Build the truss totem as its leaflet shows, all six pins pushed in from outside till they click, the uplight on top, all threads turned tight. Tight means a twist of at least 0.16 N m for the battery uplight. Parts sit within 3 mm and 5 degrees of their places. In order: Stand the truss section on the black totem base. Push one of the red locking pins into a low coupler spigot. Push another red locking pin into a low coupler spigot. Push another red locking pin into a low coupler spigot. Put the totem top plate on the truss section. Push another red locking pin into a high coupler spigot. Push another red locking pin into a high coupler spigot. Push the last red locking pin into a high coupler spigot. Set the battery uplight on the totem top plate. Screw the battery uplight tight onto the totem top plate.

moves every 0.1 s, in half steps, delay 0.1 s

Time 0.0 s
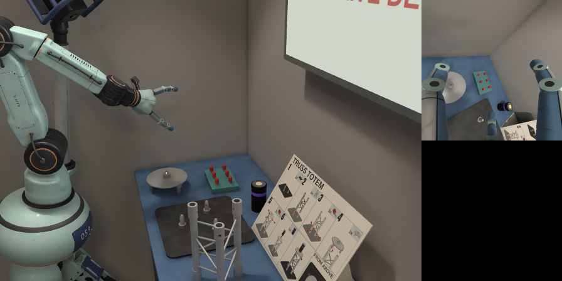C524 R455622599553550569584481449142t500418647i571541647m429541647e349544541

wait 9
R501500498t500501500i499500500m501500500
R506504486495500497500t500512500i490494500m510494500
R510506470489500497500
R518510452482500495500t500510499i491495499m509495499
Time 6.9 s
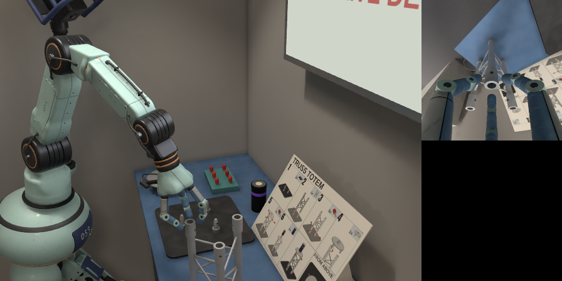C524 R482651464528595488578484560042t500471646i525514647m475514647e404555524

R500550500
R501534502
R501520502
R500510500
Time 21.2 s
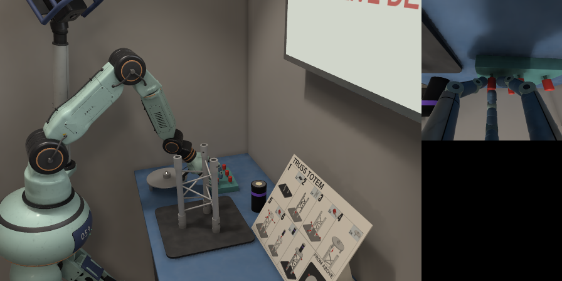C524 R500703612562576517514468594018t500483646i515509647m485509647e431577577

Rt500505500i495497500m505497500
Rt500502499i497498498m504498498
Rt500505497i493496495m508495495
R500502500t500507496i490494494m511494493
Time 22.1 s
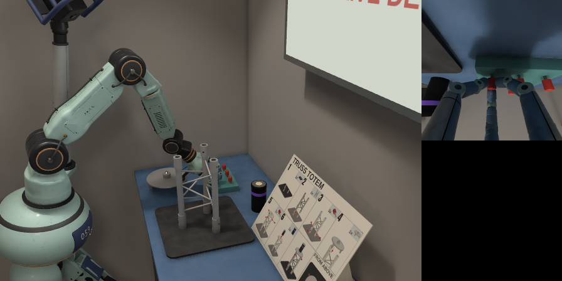C524 R500703612562576517514468594013t500486646i513508646m488507646e431577577

R500470500t500512494i485491491m515491491
R501458498
R503458495498500499500
R510470483489502491500
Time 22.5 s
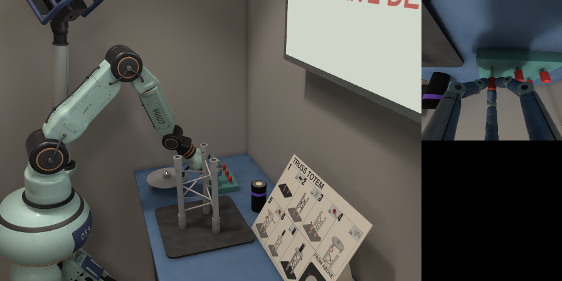C524 R500697612562576517513468594012t500486646i513508646m489507646e428573575

R515486471477506484500
R517502456459506480500
R512512447442506479500
R503516445425504483500
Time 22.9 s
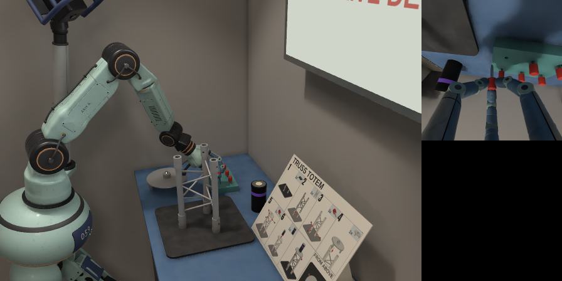C524 R503694605570571503513483598012t500486646i513508646m489507646e427573576

R496516449416502490500
R493514460415504501500
R492514471415506509500
R491516482420512518500
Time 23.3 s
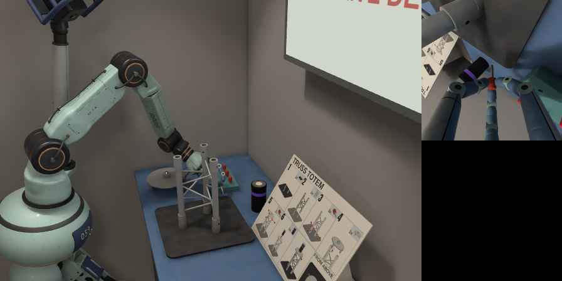C524 R503696593575557465515538591012t500486646i513508646m489507646e431583587

R488518487424518525500t500512494i485490491m515492491
R485522490434524531500
R483524492447526533500
R481522493462526533500
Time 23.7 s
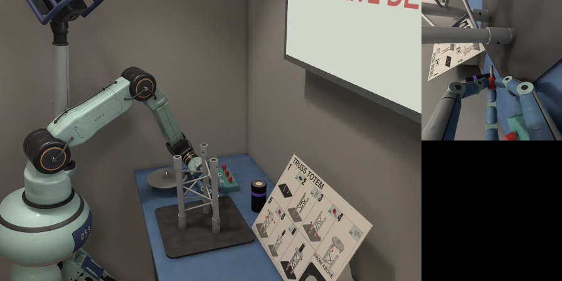C524 R500700589560540430512582556012t500486646i513507646m489507646e434600598

R484520494475522528500
R488514495484516519500
R491510498491510513500
R494506500496506507500
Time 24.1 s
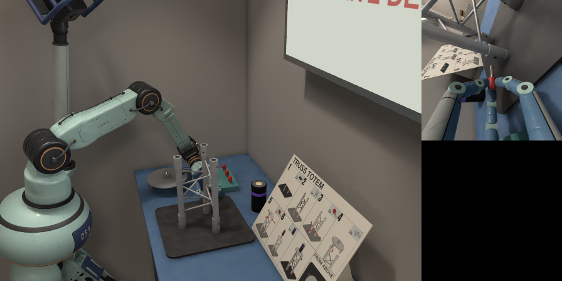C524 R496704587539533414501593536012t500486646i513507646m489507646e437613602

R496504499497504505500
hold
hold
hold
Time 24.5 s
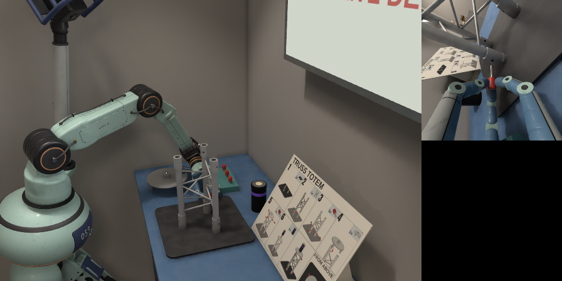C524 R495705587535533412498594534012t500486646i513507646m489507646e437615603

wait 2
R498500492500502500500
R496500485502504499500
R498500484
R499500488
R497500488
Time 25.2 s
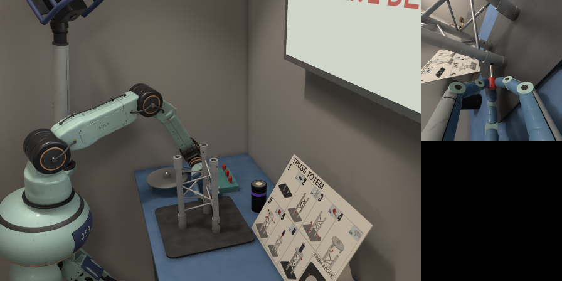C524 R494705584533533412498594535012t500486646i513507646m489507646e438614602

R497500488
R497500490
R497500490
hold
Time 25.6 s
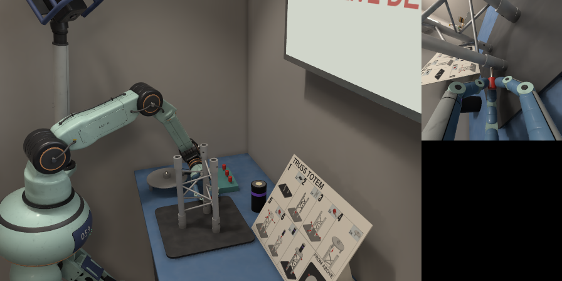C524 R494705582534534412498594535012t500486646i513507646m489507646e438613601

hold
hold
R497500490t500518490i479485485m521488486
R495500481t500520488i476484482m523487483
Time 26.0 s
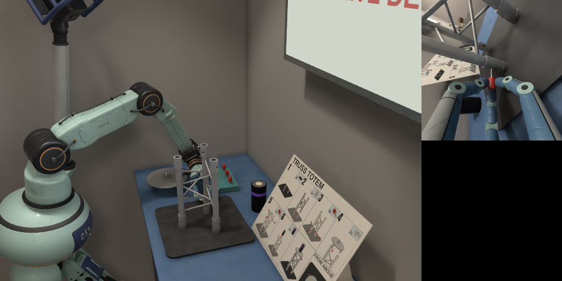C524 R493705582533534412498594535012t500486646i513508646m489507646e438612600

R495500474m524487483
R495500474
R493500475i477483482
R495502474t500518490i477482483m525486483
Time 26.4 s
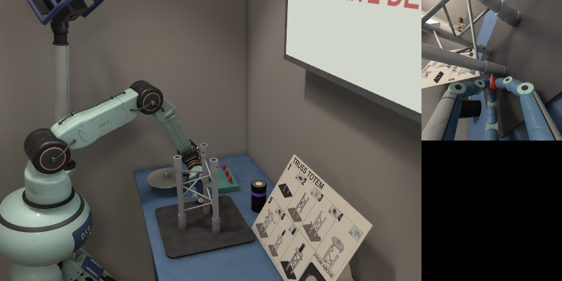C524 R492705578534534412498594535011t500488645i512508646m488507646e439610599

R497502482
hold
hold
R501500496t500510495i488490492m513493492
R502500499t500500499i499500500m501500500
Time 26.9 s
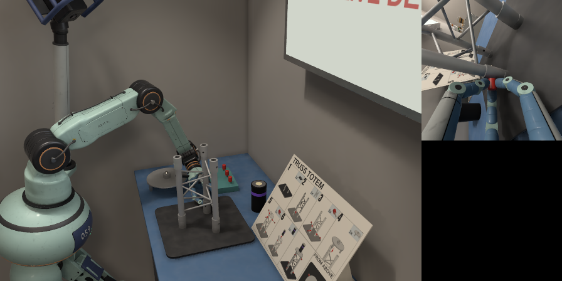C524 R492705576534534412498594535011t500488645i512508646m488507646e439610598

R502500499t500498500i502501500m498501500
R501500502t500496500i503502500m497502500
R504496513
R509488526t500500499i500500499m499500500
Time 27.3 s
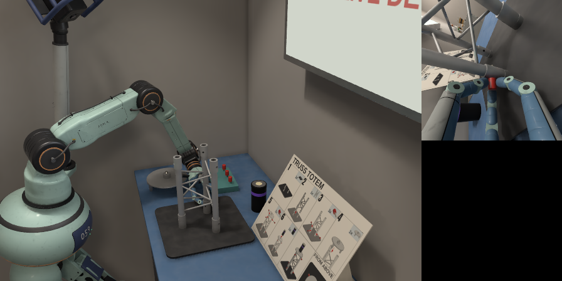C524 R492705576533534412498594535016t500485645i515510646m486508646e439610598

R515476539504500499500t500496500i503501500m496502500
R519462547510500497500t500495501i503501500m496502500
R527438551517502493500i503500500m496502500
R533420553524502489500t500497501
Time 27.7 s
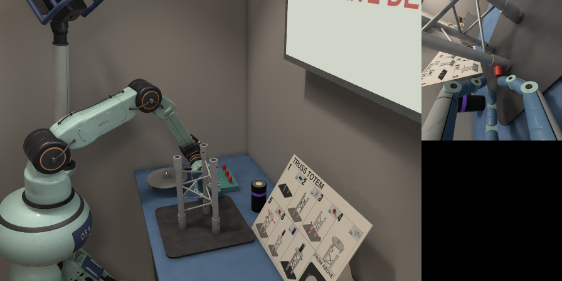C524 R495700584534536413499592538024t500480645i518511646m483510646e437608600

R537410558528500488500
R537408560528500488500
R539406560526500491500
R540406562526498491500
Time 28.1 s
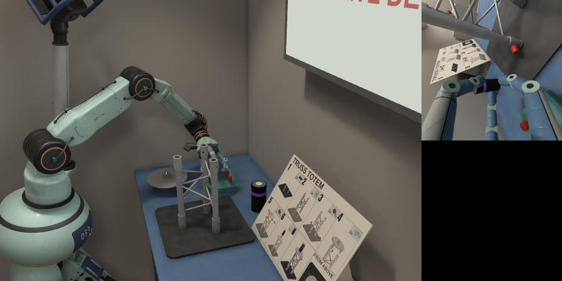C524 R503681597536549421507583555028t500478646i520511646m481511646e432596598

R539408564526498491500
R537410565525496493500
R533418559523494494500
R531422554522492496500
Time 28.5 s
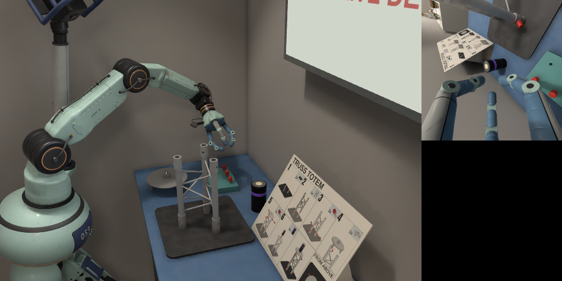C524 R511661611541561432511570570029t500478646i520511646m481511646e429589597

R524436541518492497500
R518452528512494497500
R514468519508496498500
R510480512506498498500
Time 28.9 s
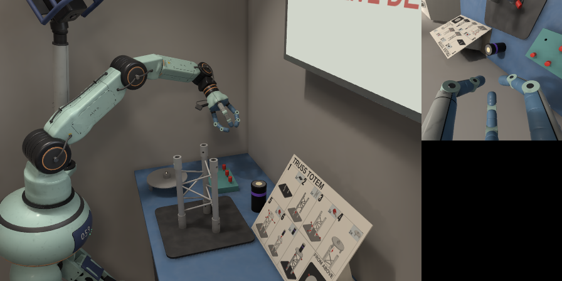C524 R517647620545568443509560579029t500478646i520511646m481511646e427587597

R506488507504498499500
R503494503502498499500
R501496502
hold
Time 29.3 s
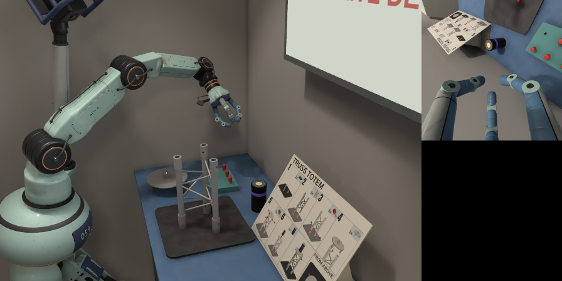C524 R518644622547570446508558581029t500478646i520511646m481511646e427587597

hold
hold
B500499500
B501496500
B502492500
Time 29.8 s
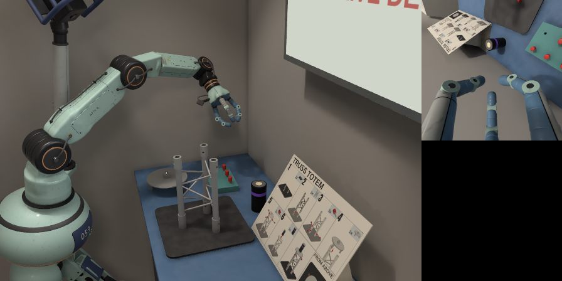C524 R518644622547570446508558581029t500478646i520511646m481511646e427586597

B502487500
B503482500
B504478501
B505475501
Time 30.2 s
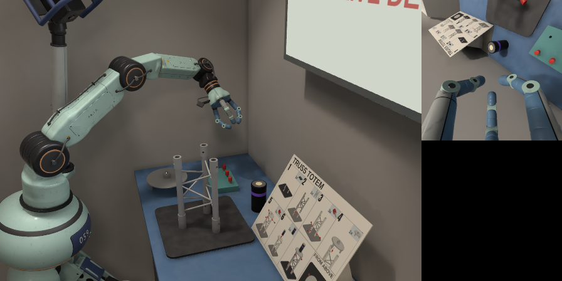C524 R518644616547570446508558581029t500478646i520511646m481511646e427587592

B505472500
B505470500
B506467500
B506465501
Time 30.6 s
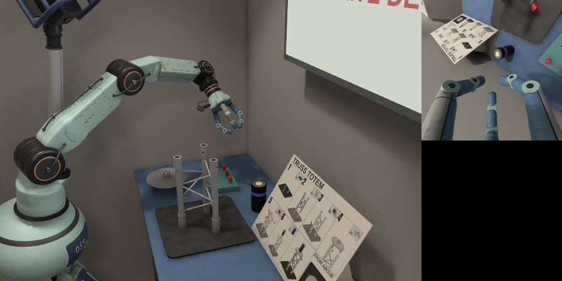C524 R519644604547570446508558581029t500478646i520511646m481511646e427587580

B507463501
B507462501
B507462500
B507462500
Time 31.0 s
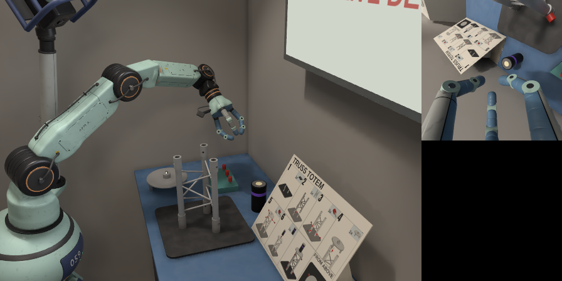C524 R519644588547570446507558581029t500478646i520511646m481511646e428587564

B507462500
B506464501
B506466501
B506469501
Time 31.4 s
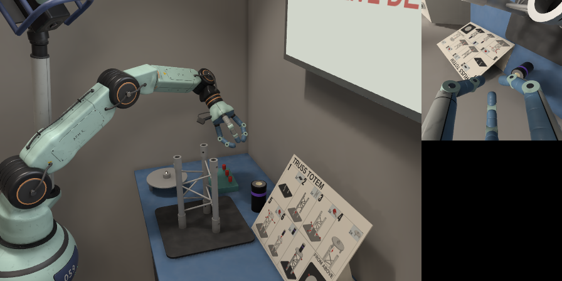C524 R519644571547570446507558581029t500478646i520511646m481511646e428587547

B505471500
B504474500
B504478500
B504482500
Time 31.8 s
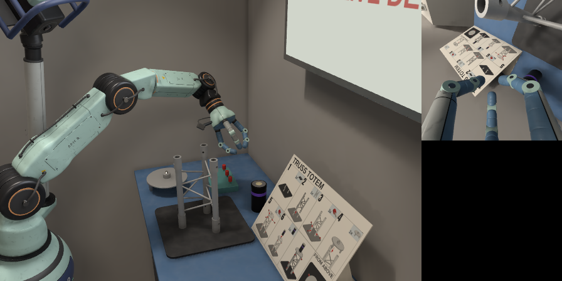C524 R520644559547570446507558581029t500478646i520511646m481511646e429586534

B503486500
B502490500
B501495500
hold
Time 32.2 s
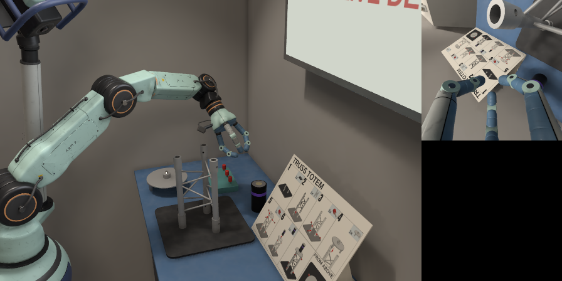C524 R520644553547570446507558581029t500478646i520511646m481511646e429586528

hold
hold
hold
R495504514502498499500
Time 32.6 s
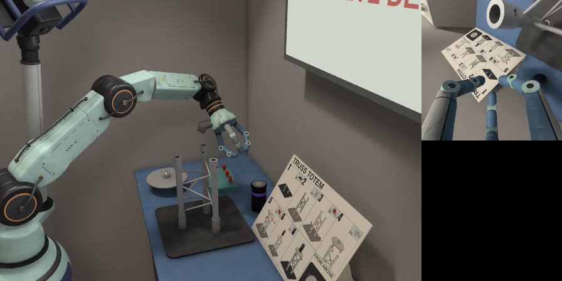C524 R520644554547570446507558581029t500478646i520511646m481511646e429586527

R490510532506496500500
R483516550508494500500
R477522569512492499500
R471532583517494495500
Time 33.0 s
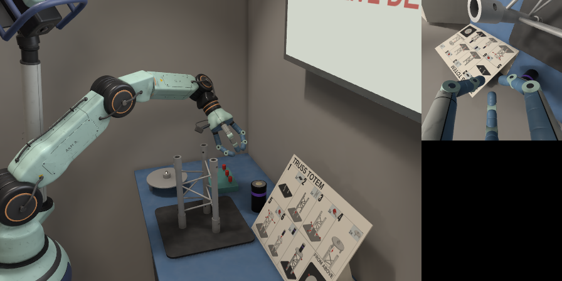C524 R518647562549572451505554584029t500478646i520511646m481511646e428587530

R467544592525496493500
R474560592530502490500
R484574585536506486500
R501586577541508484500
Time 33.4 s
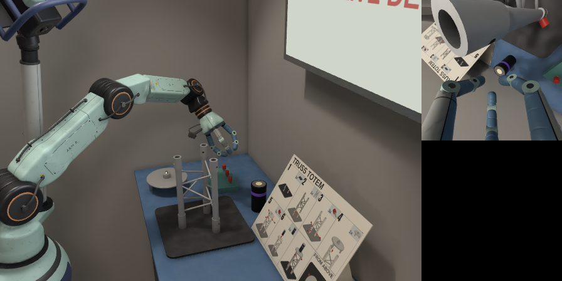C524 R512657581554577465507537593029t500478646i520511646m481511646e425591536

R513594569546506485500
R518596564549500489500
R518596564549496490500
R511584561546490495500
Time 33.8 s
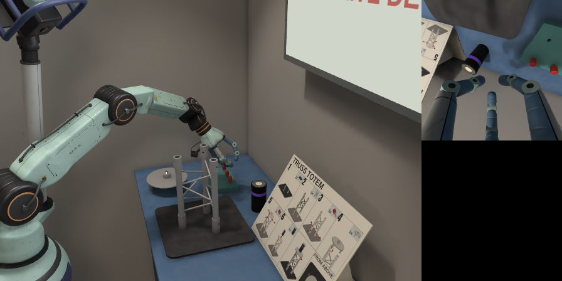C524 R514678597561579490512504599029t500478646i520511646m481511646e426597539

R504574559542486501500
R497558551536486502500
R494542537528488503500
R492528525518492503500
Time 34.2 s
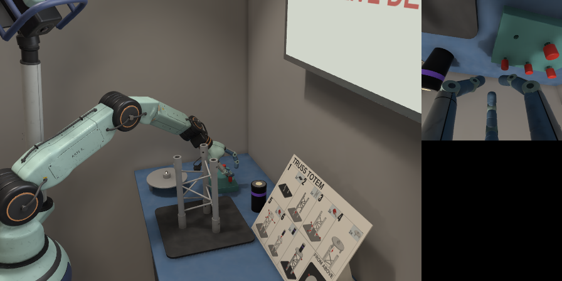C524 R515692610561578516504476597029t500478646i520511646m481511646e429602540

R496516516511494501500
R497510511508496500500
R498506507506496500500
hold
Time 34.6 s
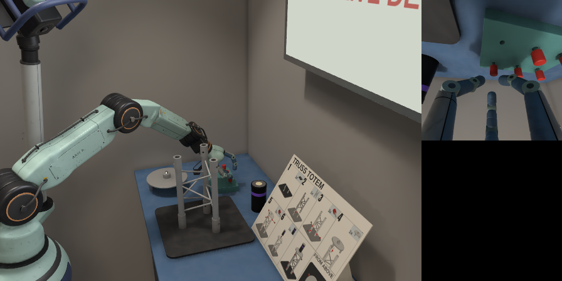C524 R513696614559577525501468595029t500478646i520511646m481511646e430603539

hold
hold
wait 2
R501512502
R499522504
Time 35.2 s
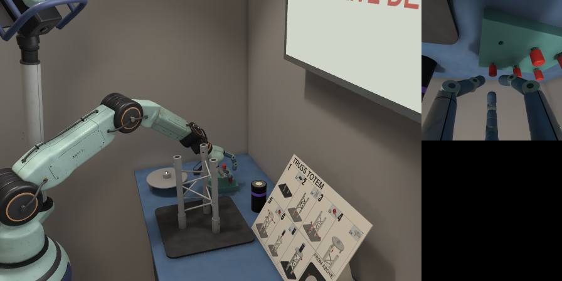C524 R513696614559577526500468595029t500478646i520511646m481511646e430603539

R501526502
R500524500
R500520500
R501514502
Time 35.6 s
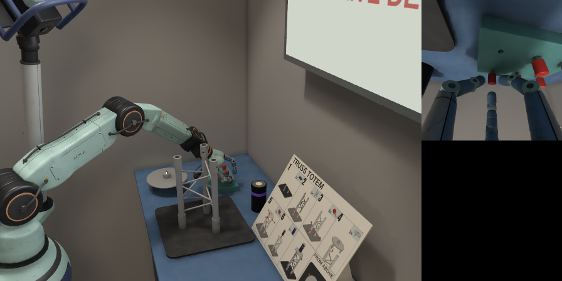C524 R513701615559577526500468595029t500478646i520511646m481511646e431607540

hold
hold
Rt500504500i496498500m503498500
hold
